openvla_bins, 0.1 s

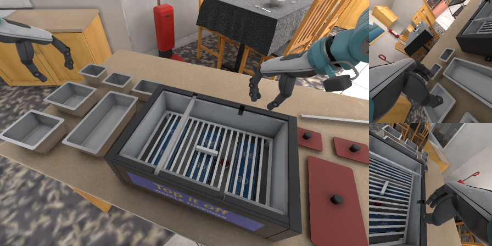R 196 -56 435, -2 65 76, -64 -59 49, 27, tips 15 26 124, 21 68 126, 5 67 125. L -349 -143 476, 0 64 77, -58 63 -52, 57, tips 15 -11 124, 21 -83 126, 4 -83 126. Base. Head 0 50. Camera 457, 0 -64 -77

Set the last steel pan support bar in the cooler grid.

146 127 133 128 136 137 70 128 128 128 128 128 128 128 128 128 128 128 128 128 128 128 153 128 128 128 128 128 128 128 128 128 128 128 128 128 128
